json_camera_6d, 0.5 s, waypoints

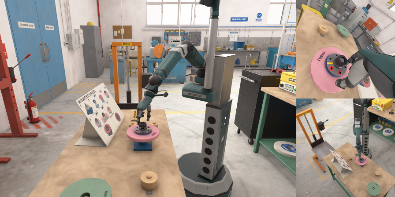R -24 125 1044, -1 95 30, -67 22 -71, 38, tips 15 13 124, 14 87 125, 6 43 74. Base. Camera 572, 0 -95 -31
{"arm": {"position": [-0.024, 0.125, 1.044], "rotation": [0.745, 0.207, -0.635, -0.667, 0.223, -0.711], "gripper": 0.038, "thumb": [0.015, 0.013, 0.124], "index": [0.014, 0.087, 0.125], "middle": [0.006, 0.043, 0.074]}, "base": [0.000, 0.000, 0.000]}

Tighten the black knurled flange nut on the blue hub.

{"arm": {"position": [0.019, 0.130, 1.028], "rotation": [0.782, 0.190, -0.594, -0.623, 0.239, -0.744], "gripper": 0.032, "thumb": [0.015, 0.013, 0.124], "index": [0.017, 0.076, 0.125], "middle": [0.006, 0.043, 0.074]}, "base": [0.000, 0.000, 0.001]}
